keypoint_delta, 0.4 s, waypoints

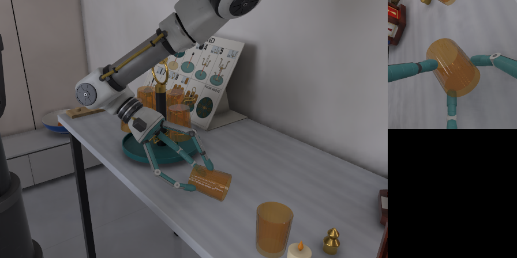R 21 432 703, 75 59 -30, -55 81 22, 53, tips 0 -30 198, 33 17 199, -27 15 199. Base. Camera 482, 0 41 91, 100 -1 0

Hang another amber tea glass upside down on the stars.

R498374501462564505482515544t500507499i475492494m523494494 B500500500
